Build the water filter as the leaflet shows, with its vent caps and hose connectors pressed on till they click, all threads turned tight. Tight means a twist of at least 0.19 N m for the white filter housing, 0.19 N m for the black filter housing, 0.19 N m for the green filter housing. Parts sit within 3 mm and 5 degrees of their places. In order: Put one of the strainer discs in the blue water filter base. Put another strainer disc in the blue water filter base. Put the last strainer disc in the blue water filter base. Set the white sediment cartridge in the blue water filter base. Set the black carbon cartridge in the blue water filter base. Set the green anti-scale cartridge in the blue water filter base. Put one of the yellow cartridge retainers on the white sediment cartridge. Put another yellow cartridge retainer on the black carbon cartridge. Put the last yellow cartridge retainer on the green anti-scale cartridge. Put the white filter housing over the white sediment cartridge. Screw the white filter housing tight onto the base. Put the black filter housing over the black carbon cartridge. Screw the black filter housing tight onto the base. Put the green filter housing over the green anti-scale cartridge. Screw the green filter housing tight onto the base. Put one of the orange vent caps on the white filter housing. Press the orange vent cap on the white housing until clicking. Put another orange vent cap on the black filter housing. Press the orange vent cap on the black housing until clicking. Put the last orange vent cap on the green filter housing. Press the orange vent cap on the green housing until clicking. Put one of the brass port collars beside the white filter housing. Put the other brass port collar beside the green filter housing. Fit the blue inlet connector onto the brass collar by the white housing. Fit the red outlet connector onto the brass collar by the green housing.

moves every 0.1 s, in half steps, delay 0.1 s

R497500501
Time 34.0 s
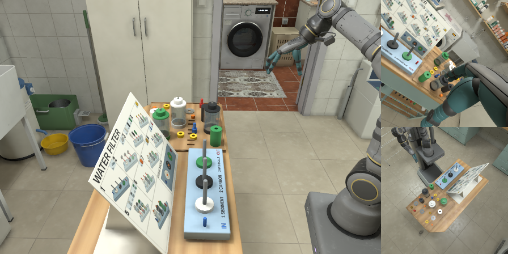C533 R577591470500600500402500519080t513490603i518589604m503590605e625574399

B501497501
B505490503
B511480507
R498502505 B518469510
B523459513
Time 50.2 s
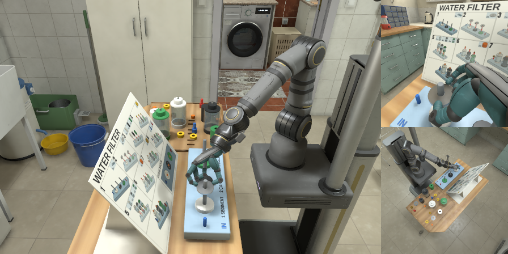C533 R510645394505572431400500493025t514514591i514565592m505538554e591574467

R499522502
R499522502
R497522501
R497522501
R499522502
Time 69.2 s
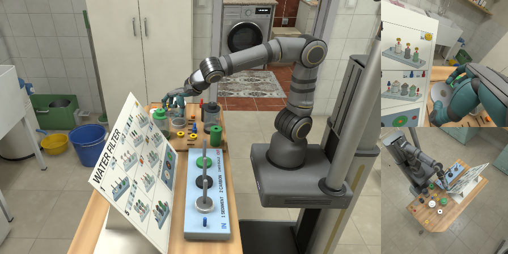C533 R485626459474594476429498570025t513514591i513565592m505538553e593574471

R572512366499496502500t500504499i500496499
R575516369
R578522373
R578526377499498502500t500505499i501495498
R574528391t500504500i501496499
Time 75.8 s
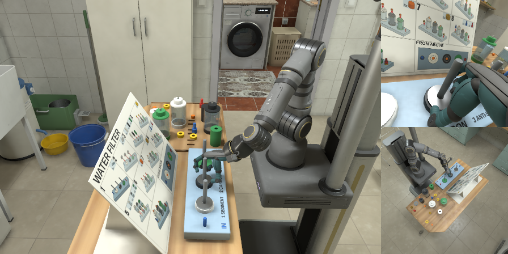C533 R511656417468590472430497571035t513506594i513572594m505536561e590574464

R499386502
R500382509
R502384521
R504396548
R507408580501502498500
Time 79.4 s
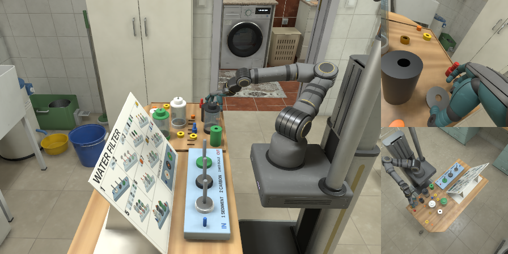C533 R526665538476595481438500579035t513506594i513572595m505537562e632612513

hold
R498500499
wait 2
R499504497
R497510497
R497516497
R498520499
R498520499
R500518500
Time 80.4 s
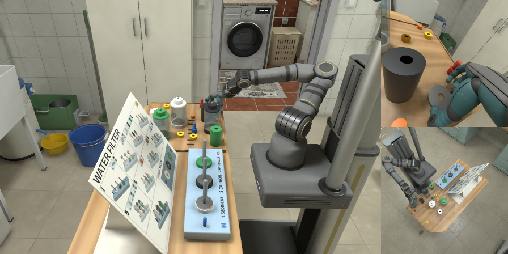C533 R526666538476595481438500578035t513506594i513572595m505537562e632612513

R498514499
R497510501t500502499i500497497
R497510501t500505497i500495497
hold
R500508500t500505498i500496499
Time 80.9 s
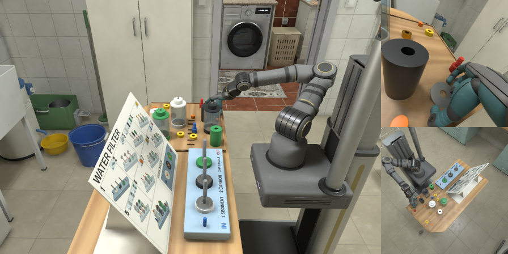C533 R526669538476595481438500578032t513508593i513569592m505537562e632613514

R500506500i500495500
R500506500t500506500i500495500
R498506499t500503500i500498500
Rt500505499i501497499m500500499
Rm500500498
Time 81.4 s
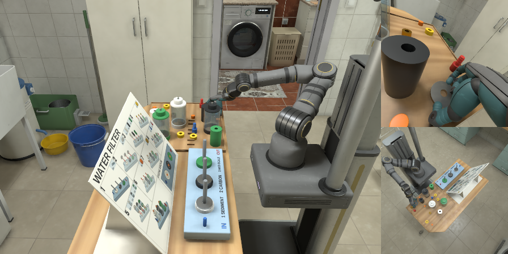C533 R526670538476595481438500578026t514512591i513565592m505537562e632613514

Ri501496499m500500497
R497504501
R497500501
R497494501
R497488501
R497482501
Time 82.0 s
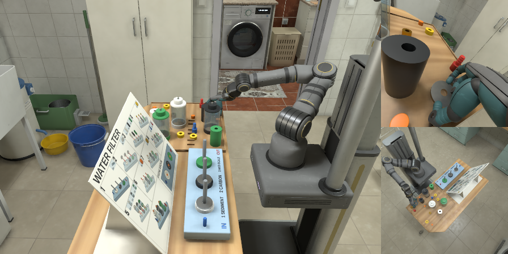C533 R526670538476595481438500578025t514513590i514566591m505537559e631613514

R498478499
R498478499t500505499i500495499m500500498
R498484499
R498490499
Rt500507499i501493498m500500498
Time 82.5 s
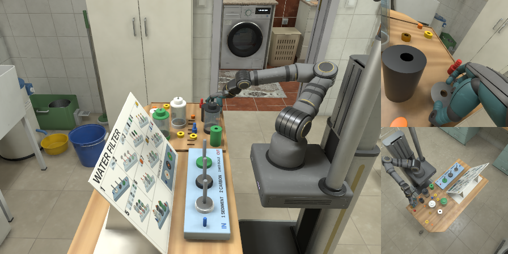C533 R526667538476595481438500579024t513514590i513565591m505537558e632612513

Ri501492498
Rt500505499i500495499m500500498
Rt500504499m500500498
R498498499m500501498e503506503
R497486501e504504502
R497470501e505500498
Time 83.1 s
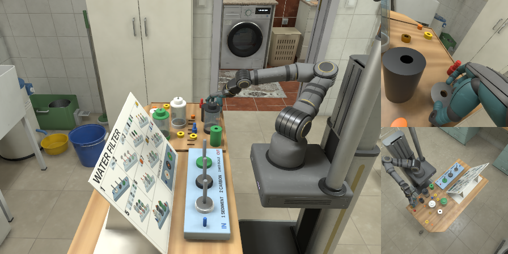C533 R526666538476595481438500579025t513514591i513565591m505537554e632612513

R497442501e505494494
R496418498e501492494
R487402490500494500500
R471396476500488500500
R446402454500478500500
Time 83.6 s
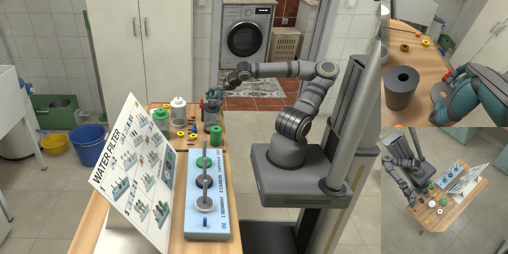C533 R526656538476595481438500578025t513514591i513565591m505538554e632611512

R424410430499468502500e439480532
R414424410497458501500t501505499i501495499e427486539
R410438398497452501500t501506499i501494498m500500499e419492542
R417450392497448501500t501507499i501493498e419496538
R425460391497448501500t500508499i501492498e420500536
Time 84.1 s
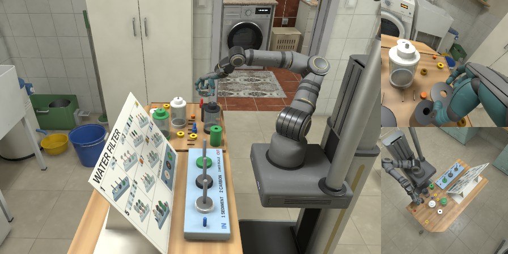C533 R513639525480595476423500564025t514514591i513565591m505538554e622607518

R435468391497446501500t500509498i501491497e424504531
R445474394497446501500e425508530
R456478394497446501500t500510497i501490497e429510525
R462480395497446501500e428512522
R469484394497446501500t500507498i501493498e430514519
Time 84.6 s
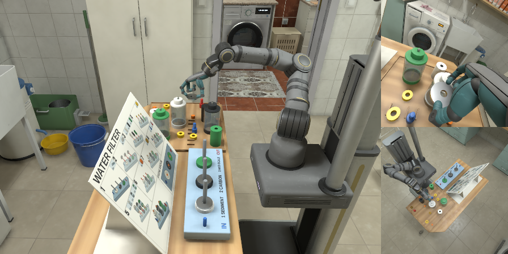C533 R501633505490595469406501534025t514514591i513565591m505538553e607608524

R476486393496446500500t500506499i501494499e430514514
R484488391496446500500t500504499i501495499e431514510
R492488388496446500500e430512508
R499490385498446499500e432510504
R506492380498446499500e432508500
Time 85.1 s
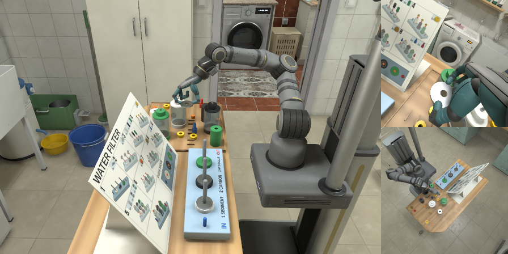C533 R497630484501594466400501499025t514514591i514565591m505538553e594610527

R518496374498446499500e434508496
R530498366496446498500t500505499e437508493
R544502364496448498500e444506492
R558508364496452498500t500506499i500494499e451502491
R563516377498460499500i500493498e462502492
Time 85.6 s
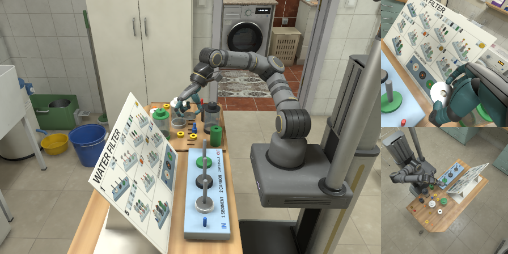C533 R501629461514594467406501465025t514514591i514565592m505538553e581611526

R563524395498470499500t500508499i501492498e474502495
R549530426498478499500t500509498i501491497
R535532452498486499500t501510498
R520524476i502490497
R509514489t500507498i501493498
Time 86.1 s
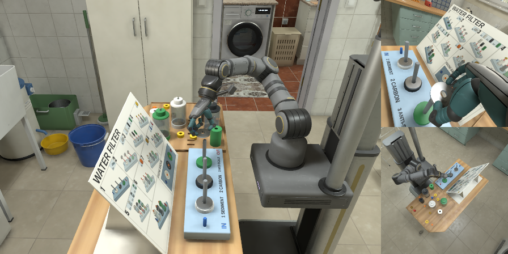C533 R512633441521593470416501446025t513514591i513565592m505538553e576612525

Rt500505499i501495499
hold
hold
R497500501495500496500
R497502503493500492500e502500501
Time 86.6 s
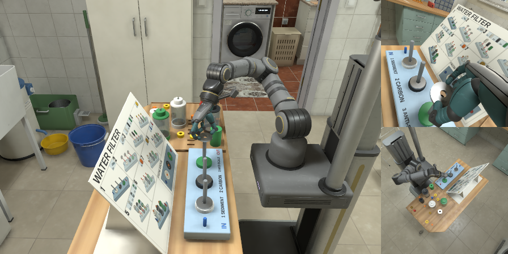C533 R513635440521593470417501445025t513514591i514565592m505538553e576612525

R497504503493500492500
R497508501e510490498
R497510501e510490498
R500512500
R499512502
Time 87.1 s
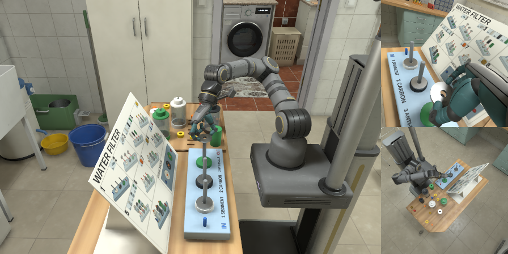C533 R513636440524591467417502445025t513514591i514565592m505538553e577611525

R500514500
R500520500
R500528500
R499542502498500499500
R497554501
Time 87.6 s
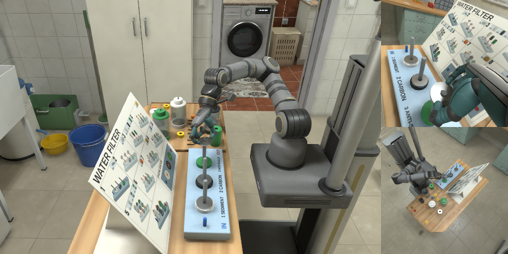C533 R513640440525591467417502445025t513514591i514565592m505538553e578611525

R500566500e510498502
R498572499e509494500
R500572500e506496501
R499568502
R499556502
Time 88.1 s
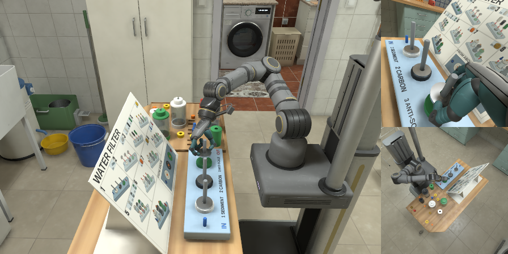C533 R513652440525591466417502445025t513514591i514565592m505538553e579612526

R499542502498500499500
R500526500
hold
R500504500
hold
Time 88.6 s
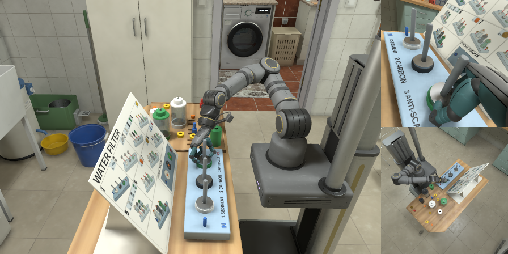C533 R513659440525590465417502445025t513514591i514565592m505538553e579613526

hold
R497500501500502500500t500502499i500498499
R497498501500504500500t501500500i500499500
Rt500499500i500501500
R499498502500504500500t499498500i500502500
R498498504500504500500t499497500i500504500
R498496504500504500500t499493503i499507503m500499504
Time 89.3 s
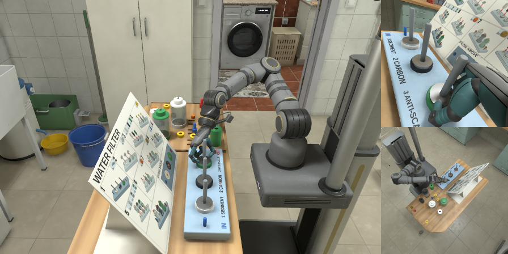C533 R513659440524590465416502446027t513512591i514566592m505538553e579612526

R498486504m500500505
R497470501m500500506
R497442501m500500505
R497418501m500499504e504488495
R499396502e503486493
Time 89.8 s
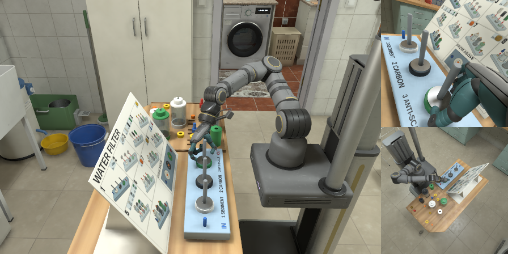C533 R512654441524590465415502448036t513506594i513572595m505537560e580611526

R499386502m500500502e500484491
R497390507500502500500e498484490
R493402516502502501500
R480420544504502502500
R466436575507502503500
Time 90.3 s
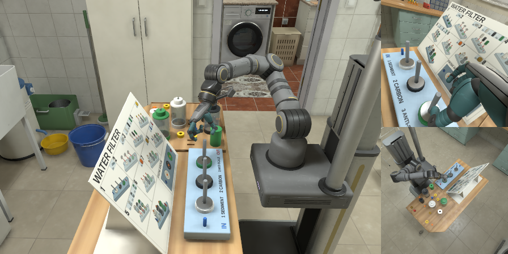C533 R512634442523591465414502448036t513506594i513572595m505537562e580608524

R450452605510504507500e503506503
R439464624514506508500e502508505
R430478633517508510500e498508504
R427486636519510511500e493504501
R421496635521510512500e488502497
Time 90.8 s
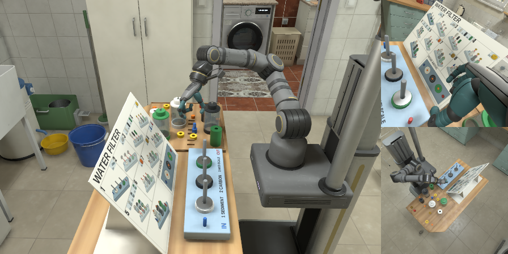C533 R502626462518594471413502451036t513506594i513573595m505537562e581609525

R419502634523512513500e482500496
R414510630525512513500e475500493
R411516627526512514500e467502491
R406524624526512514500
R404532619525510513500
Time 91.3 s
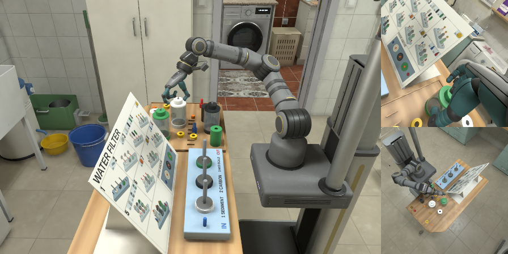C533 R486627488509598484409501458036t513506594i513573595m505537562e577609524

R400544613521510512500
R402556605520508509500
R412566587516508507500
R429572569515506507500
R451570544
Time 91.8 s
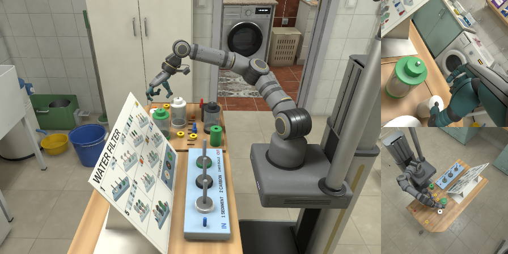C533 R467638510502600497407501464036t513506594i513573595m505537562e565613521

R471558526
R484538510
R494520504
R498508499502500501500
hold
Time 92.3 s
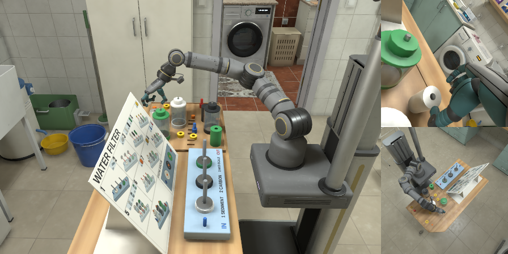C533 R463646513500600500407500465036t513506594i513573595m505537562e563616521

hold
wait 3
Rt500499502i501502503m500500503
Rt501494507i502508508m499504519
Rt502489509i504513509m499523537
Rt501486507i506512506m500544537
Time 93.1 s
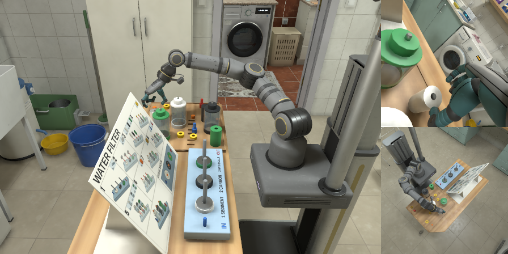C533 R463646513500600500406500465039t513504597i513576599m505536568e563616522

Rt500489503i505505503m501547523
Rt499494500i504503500m501531506
Rm501516500
hold
Rt500503501i500497501m500496500
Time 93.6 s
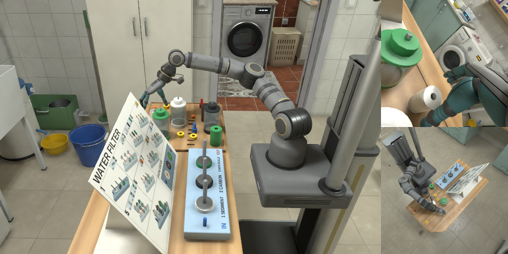C533 R463646513500600500406500465080t513489603i520588605m505586605e563616522

R498508499t500508501i500492500m500488500
R500516500t500511501i500489500m500488500
R500528500t499512500i500490499m500494500e507500503
R500534500t499505500i500497500m500495500
R500536500t500505500i500497500m500496500
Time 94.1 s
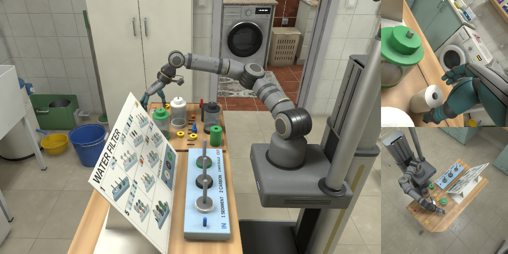C533 R463648513500600500406500465064t513500605i520576605m505577605e563617522

R500534500t500504500i500497500m500498500
R500526500t500510500i500494500m500496500
R500518500500498500500t500504500i500497500m500495500
Rt500504500i500495500m500495500
R499504502500500500500t500504500i500495500m500495500
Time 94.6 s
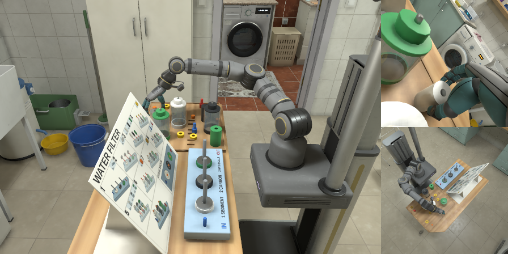C533 R463654513500600500407500464049t513509605i520571605m505571605e564618523

Ri500495500m500495500
Rt500504500i500495500m500495500
Rt500504500i500495500m500495500
Rt500504500i500495500m500495500
Rt500501500i500499500m500499500
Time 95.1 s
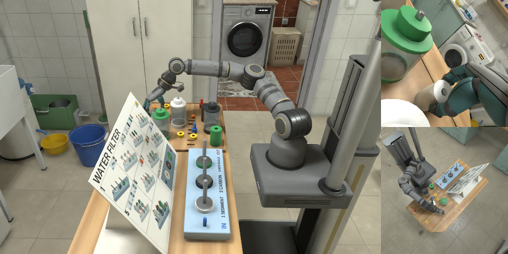C533 R463654513500600500407500464039t513513605i520564605m505565605e564618523

Rt501509499i500497500m500497499
Rt501516497i499494499m500494498
Rt501520496i499491498m500491497
hold
R501498498t501520496i499489498m500489497
R501490498
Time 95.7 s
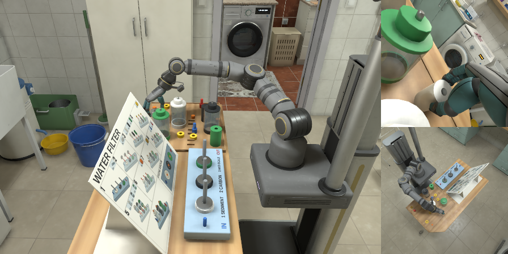C533 R463654513500600500407500464035t513515604i520563605m505563605e564618523

R501476498
R500456500
R498434499
R499408497
R502384495
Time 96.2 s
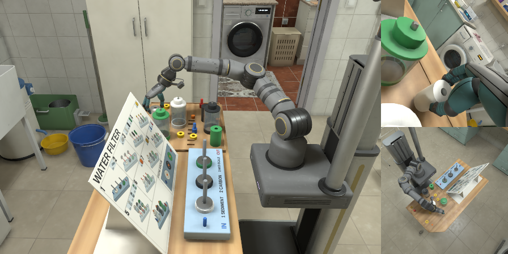C533 R464649513500600500407500464035t512515605i520562605m505563605e564616522

R512366483
R526360468
R541368444
R556382425
R567404405
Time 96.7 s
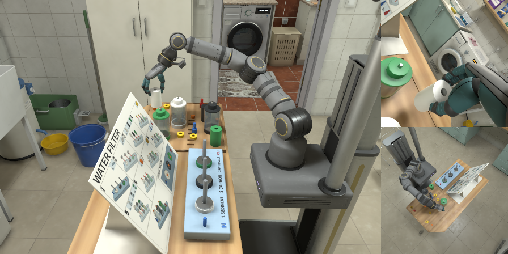C533 R466626510500600500407500465035t512515605i520562605m505563605e562607516

R574422391e559450492
R577440379t503520496
R579456371
R578468367
R576478363500498500500e548464482
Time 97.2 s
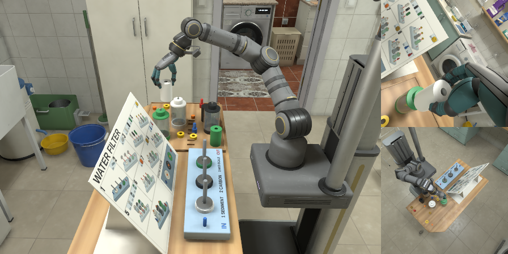C533 R479610490500600500406500465035t513514605i520562605m505562605e573597514

R570488361e538468480
R567494359e527470475
R561500356e519468469
R559504356e513468462
R554508353498498499500e505466456
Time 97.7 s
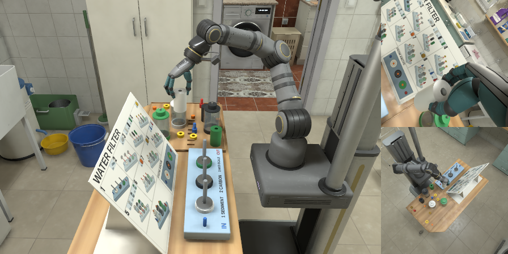C533 R493608463499600501407500464035t514514605i520562605m505562605e580590509

R550512351e499464449
R546516352e494464440
R544520351e492462430
R539524351e493462420
R537526352e495462410
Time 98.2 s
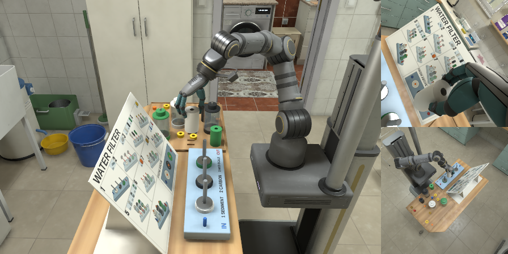C533 R502610435500600501407500463035t514514605i520562605m505562605e580583499

R532528352t501521495m500491498e498464398
R530530353e505468388
R527530365
R521530382
R517526411
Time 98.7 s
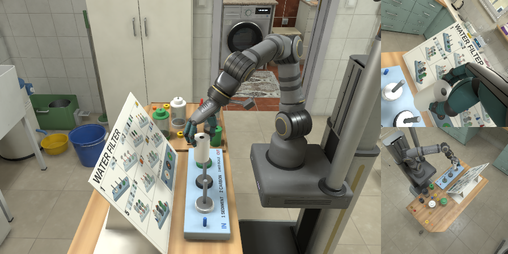C533 R508616406500600501407501463035t513515605i520562605m505563605e580576480

R509522436
R506514463
hold
hold
hold
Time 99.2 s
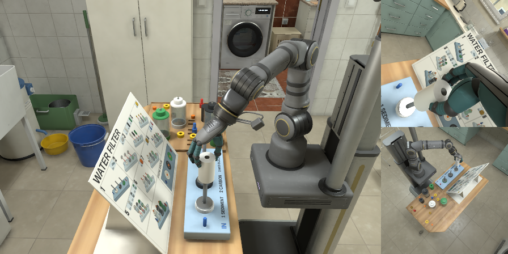C533 R511620393500600500407500463035t513515605i520562605m505563605e585574465

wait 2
R498498504500498500500
R497500503
R496500505
R496504505
R497506503
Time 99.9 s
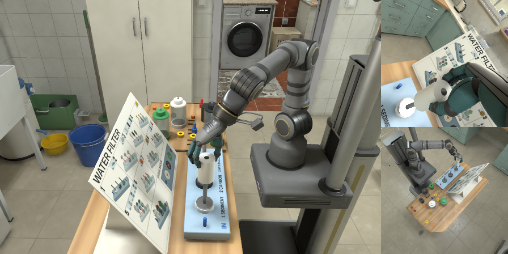C533 R510620393500600500407500462035t513515605i520562605m505563605e585574465

R498510504
R499510502
R499512502
R499512502
R499516502
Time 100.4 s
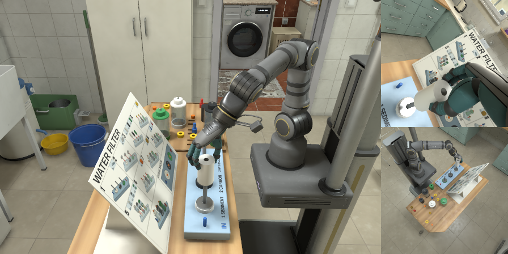C533 R510622394500600500407500462035t513515605i520562605m505563605e585574465

R499522502
R499532502
R499544502
R499556502
R498566504
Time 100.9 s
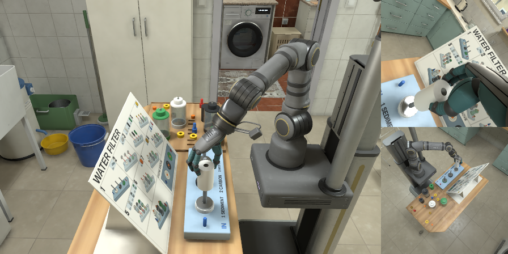C533 R510629394500600500407500462035t513515605i520562605m505563605e586574464

R498570504
R498568504
R499558502
R499546502e516502470
R499530502e513502475
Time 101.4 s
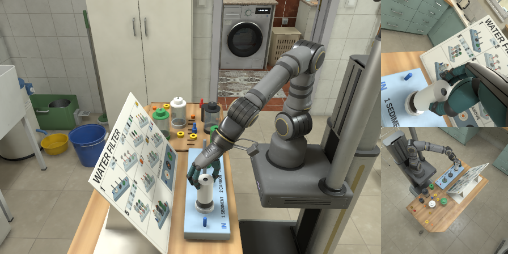C533 R510640394500600500407500462035t513515605i520562605m505563605e588574460

R499516502
hold
hold
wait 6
Rt501510498i499494499m500495499
R499498502500502500500t499500500i500499500m500499500
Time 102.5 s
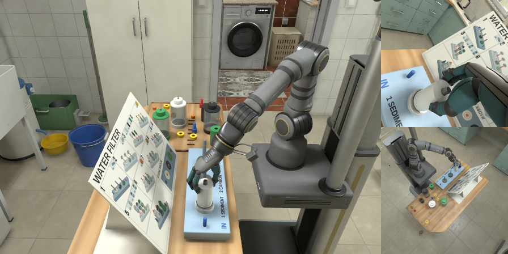C533 R510643394500600500407500462035t513515605i520562605m505563605e590575457

R499498502500504500500t500499500i500501500m500501500
R499496502t500499500i500502500m500502500
R499486502498504499500t500499500i500503500m500502500
R499470502t500498500i500503500m500503500
R499450502t500493500i500508500m500507500
